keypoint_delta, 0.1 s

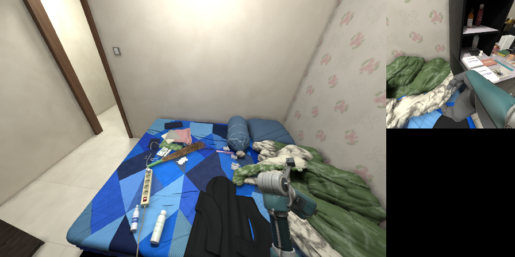R 421 538 272, 39 81 44, 73 1 -68, 37, tips 15 21 125, 23 73 126, 6 73 126, -10 41 66, -21 39 60. Base. Head -15 34. Camera 978, 0 56 83, 100 0 0

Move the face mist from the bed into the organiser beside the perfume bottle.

R500500500t500499500r500500500l500500500 B501502545
